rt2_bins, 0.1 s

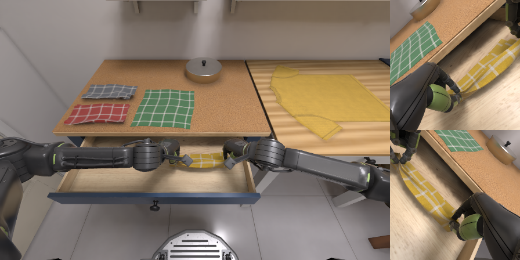R 408 -128 749, -3 8 -100, 94 35 0, 0, tips 16 45 122, 16 60 124, 6 45 62, -10 43 56, -22 42 51. L 411 71 749, -1 -9 -100, -98 20 -1, 0, tips 14 -39 123, 16 -54 124, 7 -45 63, -10 -43 56, -22 -42 51. Base. Head 0 50. Camera 99 -1 1306, 64 0 -77, 0 -100 0

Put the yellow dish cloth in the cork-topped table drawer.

0 124 128 125 128 128 128 255 128 128 128 128 128 128 128 128 128 128 128 128 128 128 128 125 128 125 128 128 126 255 128 128 128 128 128 128 128 128 128 128 128 128 128 128 128 128 128 128 128 128
